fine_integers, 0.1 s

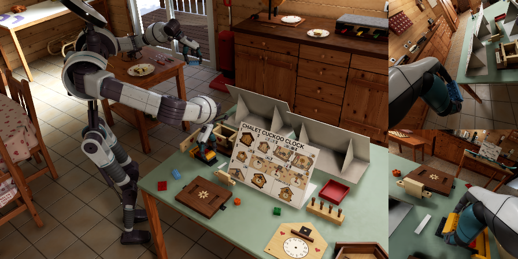R 574 -286 58, 13 -17 -98, -79 -62 0, 37, tips 22 18 153, 22 95 155, 9 56 79. L 574 298 352, 1 0 -100, -97 26 -1, 34, tips 22 -24 153, 21 -101 155, 8 -56 78. Base. Camera 446 -1797 1295, 3 82 -58, 99 -10 -9
57376,-28633,5753,27243,-13290,2917,3683,2204,1848,15330,2182,9536,15458,893,5606,7854,57400,29812,35237,-19037,24877,-103,3425,2166,-2364,15316,2116,-10058,15454,841,-5601,7847,0,0,0

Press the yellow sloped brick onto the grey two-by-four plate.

57376,-28632,5553,27246,-13288,2916,2179,2472,5646,14432,2723,5847,14458,895,5609,7845,57408,29824,35239,-19035,24876,-104,1876,2431,-5961,14319,2665,-6411,14674,843,-5538,7906,1,-2,0
